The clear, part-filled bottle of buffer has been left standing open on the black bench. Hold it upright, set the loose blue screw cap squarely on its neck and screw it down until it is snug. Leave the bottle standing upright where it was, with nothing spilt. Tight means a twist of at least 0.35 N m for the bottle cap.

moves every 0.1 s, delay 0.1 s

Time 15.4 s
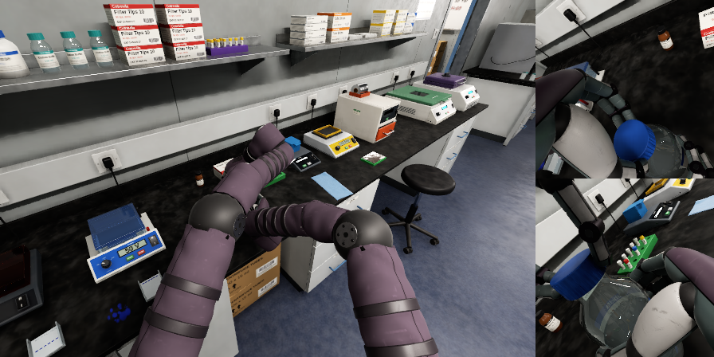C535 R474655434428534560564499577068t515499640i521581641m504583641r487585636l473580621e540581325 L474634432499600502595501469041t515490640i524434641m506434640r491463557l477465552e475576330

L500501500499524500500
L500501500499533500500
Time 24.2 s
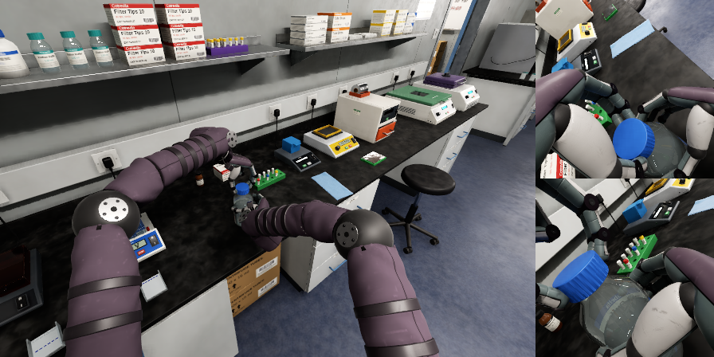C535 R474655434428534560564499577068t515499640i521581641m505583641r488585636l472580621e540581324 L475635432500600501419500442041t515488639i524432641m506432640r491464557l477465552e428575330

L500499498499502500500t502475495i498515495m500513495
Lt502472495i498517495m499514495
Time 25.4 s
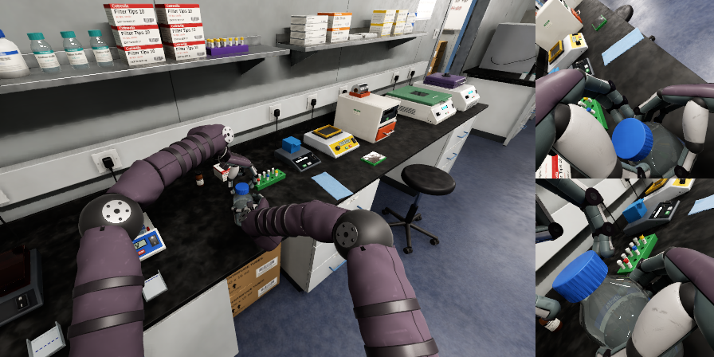C535 R474655434428534560564500577068t515499640i521581641m504583641r488585636l472580621e540581324 L475635432500600500417500445061t515497640i524421641m506421641r491466562l478467555e428576331

L501499499500495501500i500501500m500502500r500502506e499500499
L502499499500490501500l500500503
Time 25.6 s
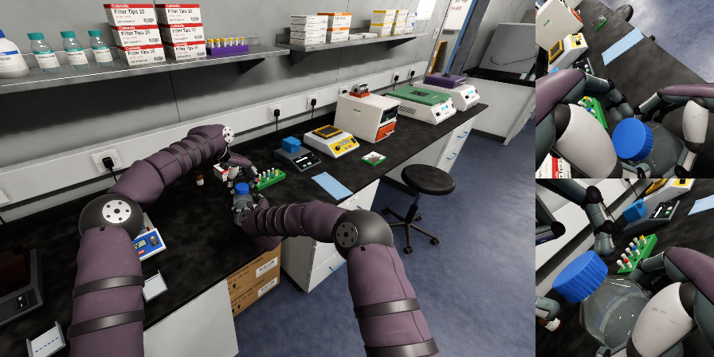C535 R474655434428534560564500577068t515499640i521581641m504583641r488585636l472580621e540581324 L475635432500600500417500445061t515496640i524420640m506420641r491467567l478468560e428576330

L502498499500480501500r500501502
L502498499500472501500l500500501
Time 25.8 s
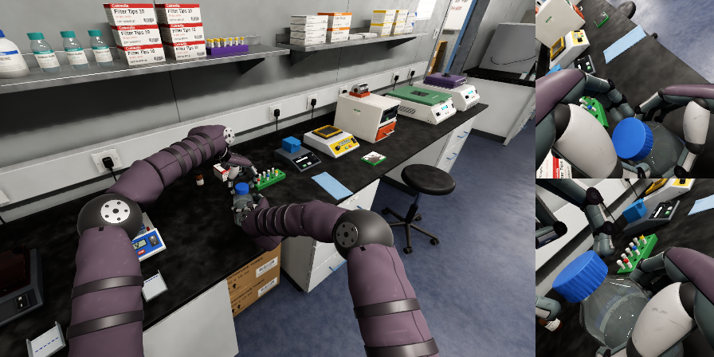C535 R474655434428534560564500577068t515499640i521581641m504583641r488585636l472580621e540581324 L475635432500600500419500441060t515496640i524421640m506421640r491468569l478468562e428575330

L502498499500462501500
L502499499501455500500
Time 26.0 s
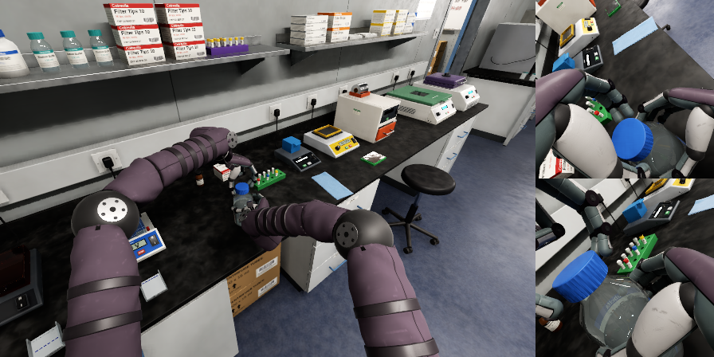C535 R474655434428534560564500577068t515499640i521581641m504583641r488585636l472580621e540581324 L476634432499600499432499427060t515496640i524421640m506421640r491468570l478468563e430569326

L501498499501450500500
Rt500528498r500496500 L500498499502448500500
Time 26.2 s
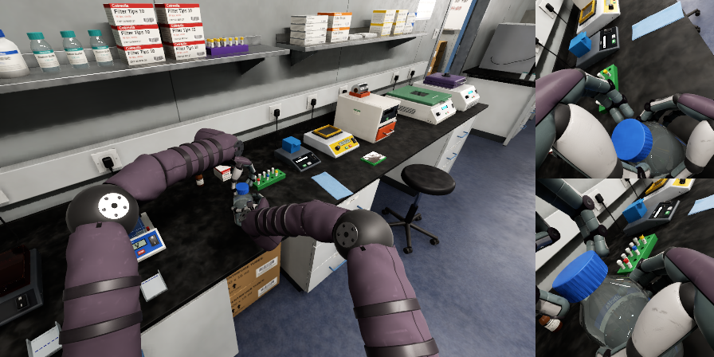C535 R474655434428534560564500577068t515499640i521581641m504583641r488585636l472580621e540581324 L476635432499600499447498415059t515496640i524421640m506421640r491468570l478468563e433565324

L500497499502447500500
L500497499502446501500
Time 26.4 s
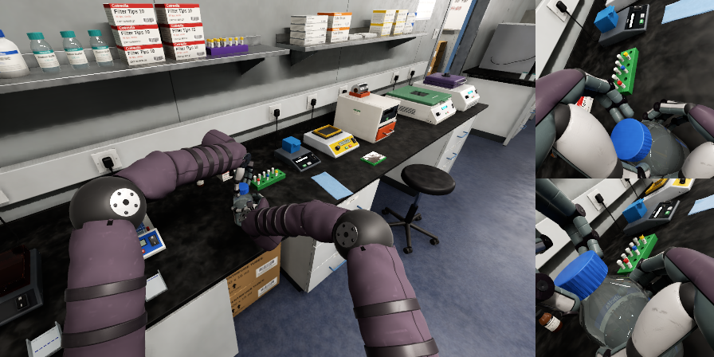C535 R474655434428534560564500577068t515499640i521581641m504583641r488585636l472580621e540581325 L476635432500600499481499402059t515496640i524421640m506421640r491468570l478468563e444557320

L500497499502445501500e552498501
L500498499501444502500
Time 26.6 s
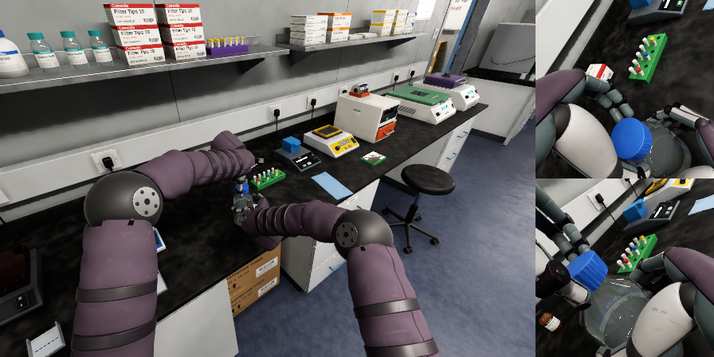C535 R474655434428534560564500577068t515499640i521581641m504583641r488585636l472580621e540581325 L475634432500600499511499401059t515496640i524421640m506421640r491468570l478468563e452556319

L500498500501444502500
L501498500501444502500
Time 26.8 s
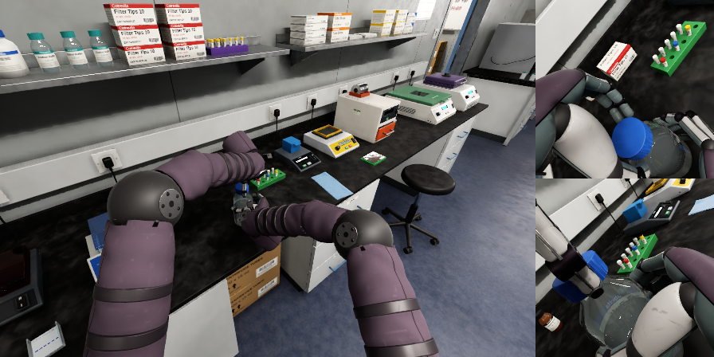C535 R474655434428534560564500577068t515499640i521581641m504583641r488585636l472580621e540581325 L475634432500600499542499409059t515496640i524421640m506421640r491468570l478468563e460558320

L502498499501447502500
L502499498500452501500
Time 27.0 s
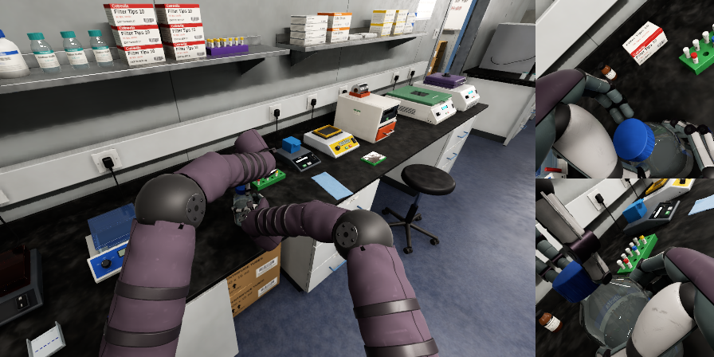C535 R474655434428534560564500577068t515499640i521581641m504583641r488585636l472580621e540581325 L475634433500600500568500427059t515496640i524421640m506421640r491468570l478468563e467563324

L502500497500460501500
L502500497499469501500
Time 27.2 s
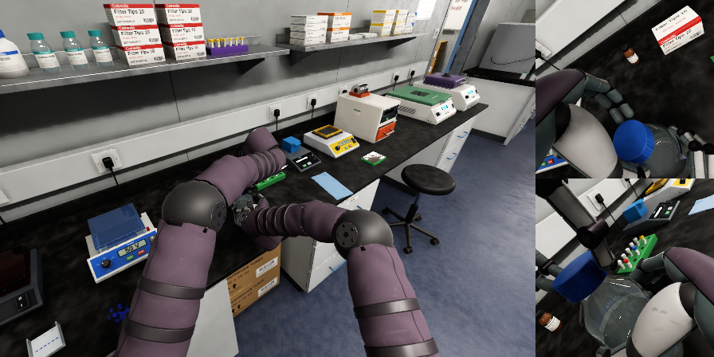C535 R474655434428534560564500577068t515499640i521581641m504583641r488585636l472580621e540581324 L475634433500600501585500448059t515496640i524421640m506421640r491468570l478468563e472570327

L501500497499479501500
L501500497
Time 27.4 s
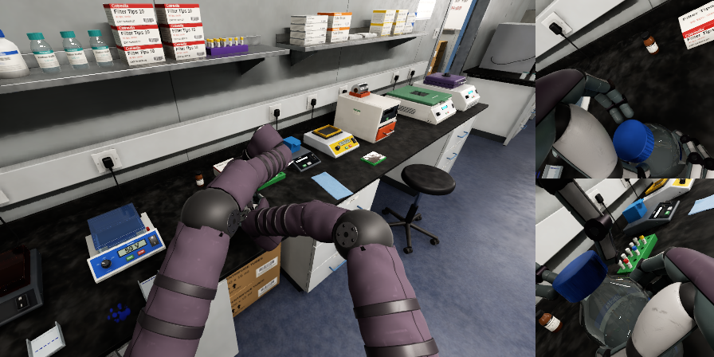C535 R474655434428534560564500577068t515499640i521581641m504583641r488585636l472580621e540581324 L475634432499600501593501464059t515496640i524421640m506421640r491468570l478468563e476576330

hold
hold
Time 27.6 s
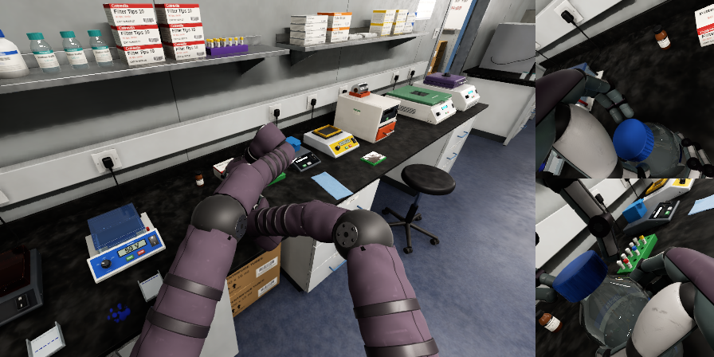C535 R474655434428534560564500577068t516499640i521581641m505583641r488585636l472580621e540581324 L475634432499600500595501469059t515496640i524421640m506421640r491468570l478468563e476578331

hold
Lt500495500i500505500m500505500
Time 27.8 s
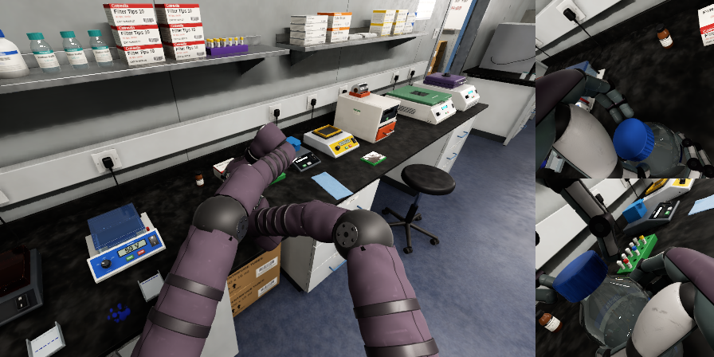C535 R474655434428534560564500577068t516499640i521581641m504583641r488585636l472580621e540581324 L475634432499600500595501470059t515496640i524421640m506421640r491468570l478468563e477578331

hold
Li500505500m500505500
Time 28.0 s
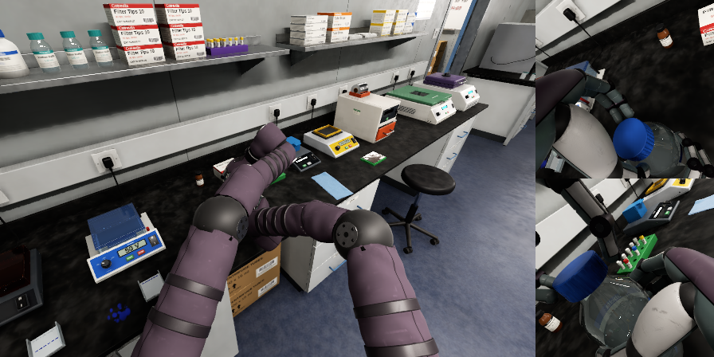C535 R474655434428534560564500577068t516499640i521581641m504583641r488585636l472580621e540581324 L475634432499600500595501469054t515493640i524424640m506424640r491468570l478468563e477578331

Lt500498500i500504500m500505500
Li500504500m500505500
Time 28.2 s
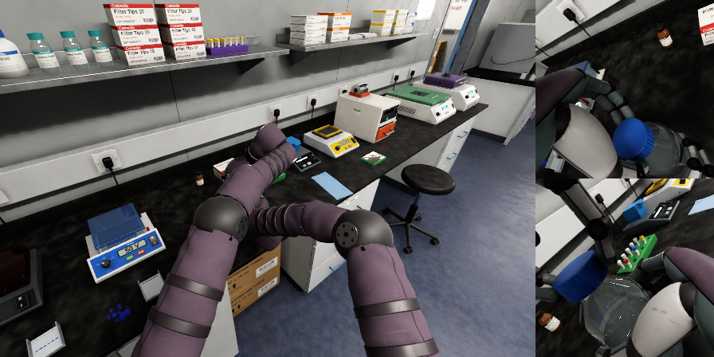C535 R474655434428534560564500577068t516499640i521581641m504583641r488585636l472580621e540581324 L475634432499600500595501469050t515491640i524426640m506426640r491468570l478468563e477578331

Lt500498500i500504500m500505500
Lt500497500i500500501m499500500
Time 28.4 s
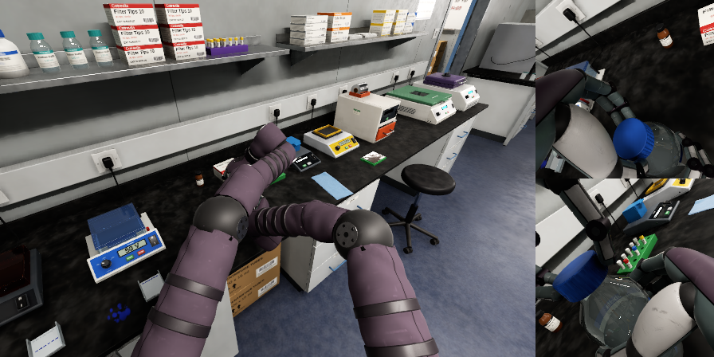C535 R474655434428534560564500577068t516499640i521581641m504583641r488585636l472580621e540581324 L475634432499600500595501469046t515490640i524429640m506429641r491468570l478468563e477578331

Lt500500499i499500500m500501500
Lt501490499i499506499m500506498r500499498l500500498
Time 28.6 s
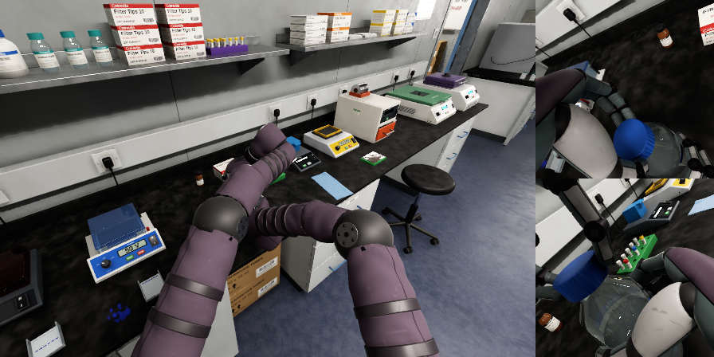C535 R474655434428534560564500577068t516499640i521581641m504583641r488585636l472580621e540581324 L475634432499600500595501469045t515489640i524429641m506429641r491468570l478468563e477578331

Lt501480497i499512497m500512496r500500496l500500497
L500499499500502500500t502473495i499514496m500514495r500500496l500500497
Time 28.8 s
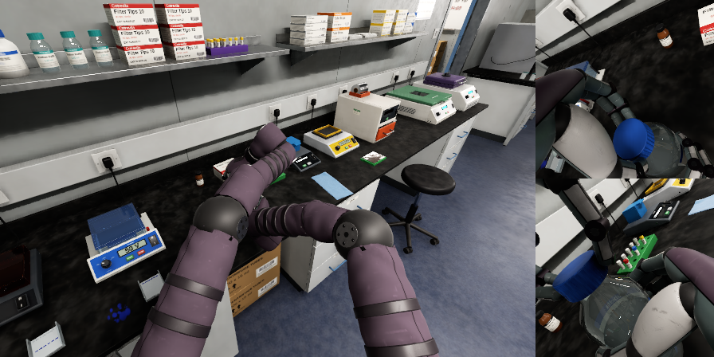C535 R474655434428534560564500577068t516499640i521581641m504583641r488585636l472580621e540581324 L475634432499600500595501469044t515489639i523430641m506430641r491468569l478468562e477578331

L500499499501507499500r500499496l500500497
L500499499501515499500t502472495i498515496m500515495r500499496l500499497
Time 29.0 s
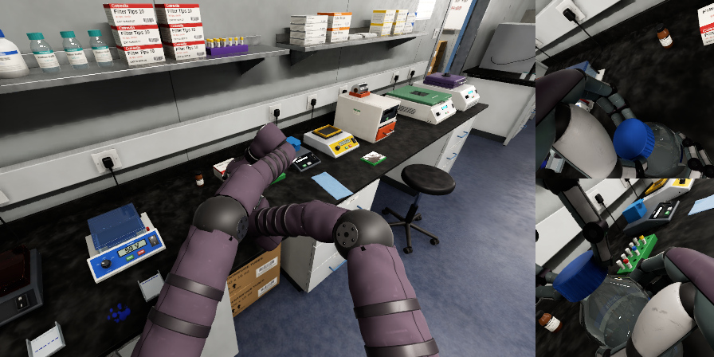C535 R474655434428534560564500577068t516499640i521581641m504583641r488585636l472580621e540581324 L475634432499600500595501469041t515487639i524431641m506431640r491468566l478468560e476578331

L500499498501526499500l500499497
L500499498500536500500r500499497l500499497e473460479
